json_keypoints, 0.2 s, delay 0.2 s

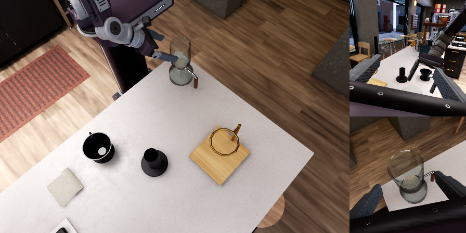R 372 -69 1126, 22 67 -71, 95 -31 0, 110. L 363 127 1297, 37 -93 -7, -92 -36 -17, 110. Camera 877 -487 1849, -34 29 -90, 70 71 -4
{"right": {"points": [345.9, -149.8, 1211.1, 310.1, -48.9, 1126.4, 433.7, -89.2, 1126.0]}, "left": {"points": [318.2, 237.8, 1305.7, 302.9, 103.5, 1286.5, 422.5, 149.8, 1308.1]}}

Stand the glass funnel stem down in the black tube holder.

{"right": {"points": [356.0, -122.5, 1181.4, 320.7, -21.5, 1096.7, 444.3, -61.7, 1097.0]}, "left": {"points": [318.2, 237.7, 1305.7, 303.0, 103.5, 1286.4, 422.5, 149.7, 1308.1]}}
